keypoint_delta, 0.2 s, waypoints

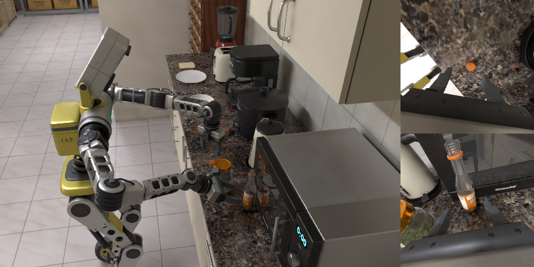R 131 962 1039, 86 48 19, 22 -1 -98, 75. L 47 966 1319, 0 100 0, 81 0 -58, 68. Camera 1042, 0 55 83, 100 0 0

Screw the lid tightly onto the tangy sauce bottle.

R502501500501500497499500505 L500502500501501500501501500
